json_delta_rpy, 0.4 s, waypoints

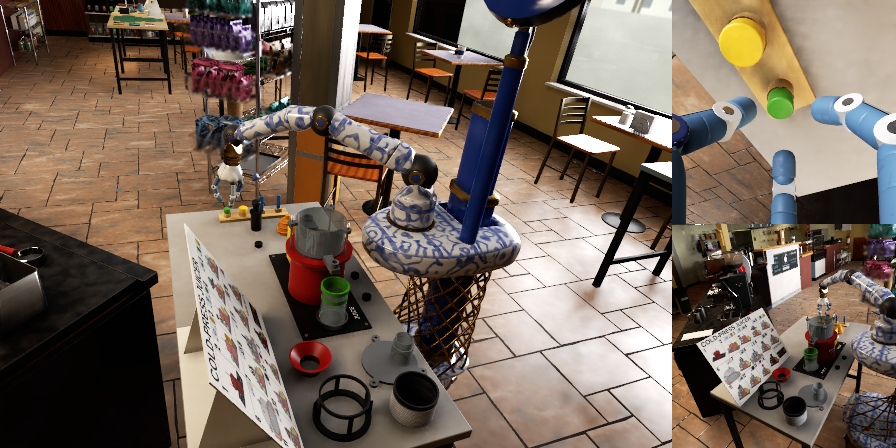R 591 -391 85, 9 -6 -99, 83 55 4, 43, tips 0 -30 146, 26 15 147, -25 15 147. Base. Camera 803 1134 878, -34 -80 -50, -94 34 9

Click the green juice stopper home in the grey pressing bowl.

{"arm": {"position": {"x": 5.5, "y": -8.0, "z": -9.3}, "rotation": {"roll": -0.4, "pitch": -0.5, "yaw": 0.0}, "grip": 0.31, "thumb": {"thumb_x": 0.0, "thumb_y": 0.1, "thumb_z": 0.0}, "index": {"index_x": 0.4, "index_y": 0.1, "index_z": 0.1}, "middle": {"middle_x": -0.3, "middle_y": 0.1, "middle_z": 0.1}}, "base": {"forward": 0.0, "left": -0.1, "turn_left": 0.0}}
